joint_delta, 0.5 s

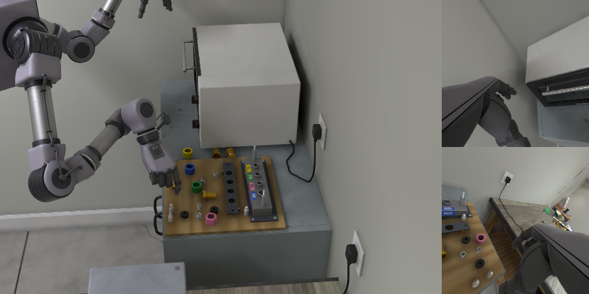R joints -29 42 135 1 -112 110, 257 -472 141, 0 0 -100, 0 -100 0, 46, tips 15 3 125, 24 84 126, 5 43 74, -11 40 67, -27 38 60. L joints 44 -13 97 -14 -103 -2, 617 192 328, 0 0 -100, -100 0 0, 96, tips 15 12 123, 26 -105 124, 5 -106 125, -16 -106 122, -40 -102 103. Torso joints 697. Base. Camera -442 -1766 1354, 45 66 -59, 82 -57 0

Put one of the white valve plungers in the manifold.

R509446463449532457473t500518500i498482500m500500500r500499501l500500500 B500500500
